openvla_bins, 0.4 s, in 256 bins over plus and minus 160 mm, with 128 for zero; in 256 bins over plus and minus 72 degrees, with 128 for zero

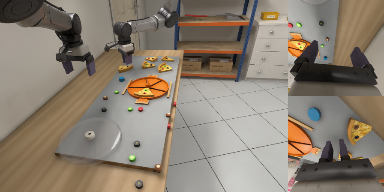R -93 -199 1044, 9 82 56, -53 -43 73, 21. L -253 -102 733, 6 84 55, -95 -12 28, 94. Base. Camera 495, -6 -84 -54

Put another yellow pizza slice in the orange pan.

119 132 168 125 120 125 57 128 128 128 128 128 128 255 128 128 128
